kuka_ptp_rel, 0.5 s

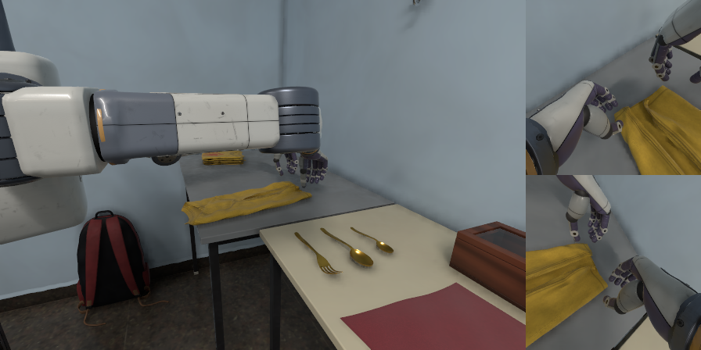R joints 90 18 -101 61 83 -42 25, 737 -41 852, 1 8 -100, 91 42 4, 31, tips 15 24 124, 21 70 125, 4 70 125, -13 71 122, -28 73 109. L joints 63 8 -30 47 42 -65 1, 776 100 844, -2 -20 -98, -95 31 -5, 29, tips 15 -25 124, 21 -69 125, 4 -70 125, -12 -71 122, -28 -73 109. Torso joints 600. Camera 119 -618 1142, 57 76 -31, 80 -60 0

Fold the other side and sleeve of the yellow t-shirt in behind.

R: PTP_REL {A1 -4.01, A2 -9.33, A3 4.32, A4 -18.08, A5 8.17, A6 -4.40, A7 -12.45}
R: GRIP(31.6)
L: PTP_REL {A1 4.08, A2 -3.66, A3 -0.19, A4 -12.27, A5 -0.37, A6 3.53, A7 -1.83}
L: GRIP(31.8)
